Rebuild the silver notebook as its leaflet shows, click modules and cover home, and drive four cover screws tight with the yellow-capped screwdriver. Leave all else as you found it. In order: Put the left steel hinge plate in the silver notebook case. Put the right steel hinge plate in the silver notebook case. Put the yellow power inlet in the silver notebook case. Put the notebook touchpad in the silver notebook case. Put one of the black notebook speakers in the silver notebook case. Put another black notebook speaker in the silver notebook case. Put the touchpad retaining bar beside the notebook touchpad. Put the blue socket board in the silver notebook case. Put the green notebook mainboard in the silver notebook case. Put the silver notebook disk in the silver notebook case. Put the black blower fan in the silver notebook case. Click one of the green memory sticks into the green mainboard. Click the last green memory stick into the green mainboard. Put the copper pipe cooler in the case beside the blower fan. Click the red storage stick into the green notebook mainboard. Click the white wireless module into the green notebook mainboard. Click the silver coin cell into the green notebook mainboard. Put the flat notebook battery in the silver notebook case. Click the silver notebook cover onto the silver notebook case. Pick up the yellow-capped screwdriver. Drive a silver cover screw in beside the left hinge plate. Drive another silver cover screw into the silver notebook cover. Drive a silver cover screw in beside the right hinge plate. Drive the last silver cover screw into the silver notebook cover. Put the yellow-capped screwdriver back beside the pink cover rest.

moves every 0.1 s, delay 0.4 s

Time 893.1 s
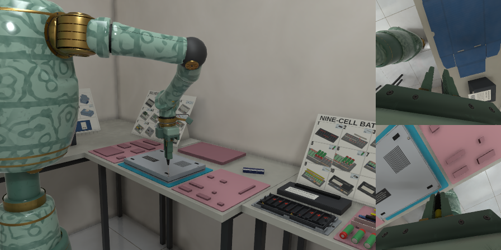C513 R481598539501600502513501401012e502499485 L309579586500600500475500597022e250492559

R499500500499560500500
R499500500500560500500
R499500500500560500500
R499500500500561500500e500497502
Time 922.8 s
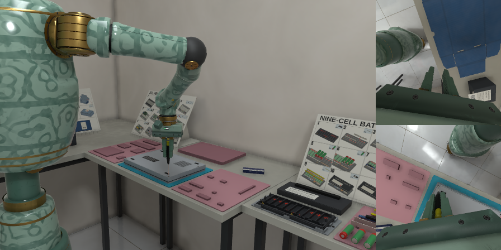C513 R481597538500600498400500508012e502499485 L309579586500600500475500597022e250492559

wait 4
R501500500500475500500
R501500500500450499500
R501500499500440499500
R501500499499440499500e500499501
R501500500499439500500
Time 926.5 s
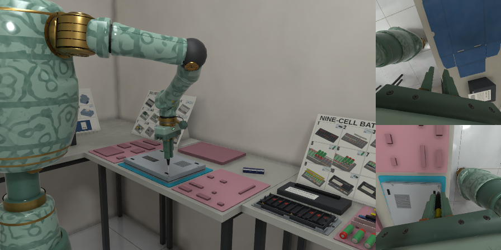C513 R481598539501600500423501436012e502500484 L309579586500600500475500597022e250492559

R499500500501561500500
R499500500501561500500e500498501
R499500500501561500500
R499500501501561500500
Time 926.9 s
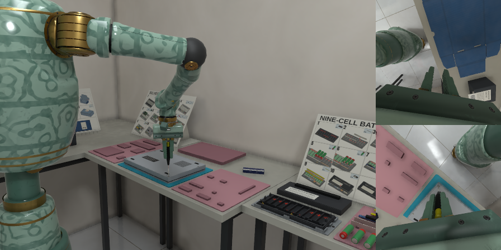C513 R481598539500600498400501508012e502499486 L309579586500600500475500597022e250492559

R499500501501561501500
R500500501501561501500e501497499
R501500500501557501500
R501500500500535500500
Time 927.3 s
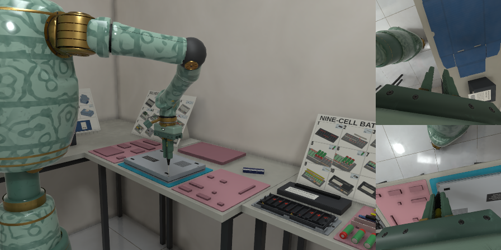C513 R480598539500600499453501588012e502499486 L309579586500600500475500597022e250492559

R500500500500514500500
hold
hold
hold
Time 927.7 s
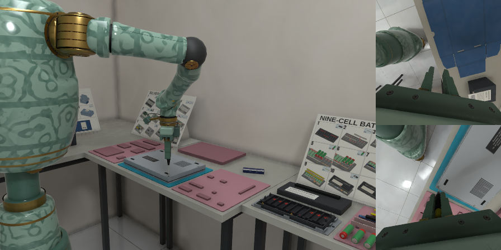C513 R480598539498600500523500597012e502499485 L309579586500600500475500597022e250492559

R500499499500475500500
R500498499500450500500
R500497499499440500500
R500497499499440500500
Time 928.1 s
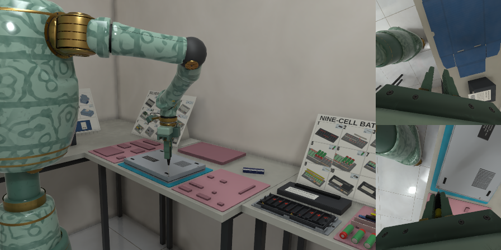C513 R480598539498600500528500596012e502499486 L309579586500600500475500597022e250492559

R500499499499440500500e500498501
R500500499499440499500
R500499499500440499500
R501499499500440500500
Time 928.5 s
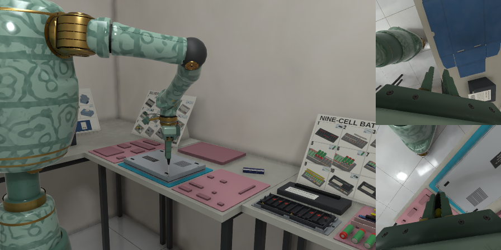C513 R480597539498600499451500587012e502499485 L309579586500600500475500597022e250492559

R501500499499439500500e500499500
R501500499499439499500
R501500500500440499500
R501500500500440500500
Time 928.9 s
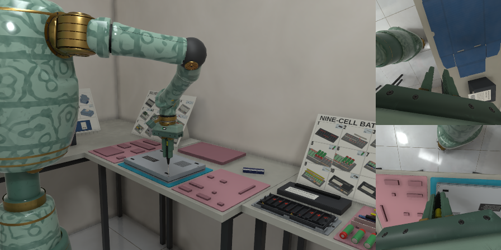C513 R481597539500600498402500519012e502499485 L309579586500600500475500597022e250492559

R501499500500439500500e501498498
R501499500500439500500
R500499501500439500500
R500500501500440500500
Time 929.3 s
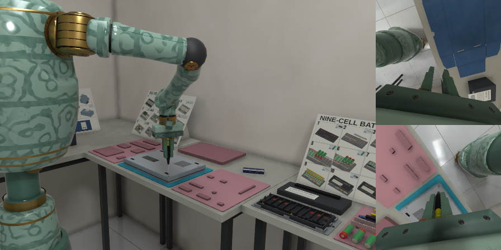C513 R481597539502600499424501435012e502500484 L309579586500600500475500597022e250492559

R500500500500439500500
R500500500500439499500e500499500
R500499501500439499500
R500499502499439500500
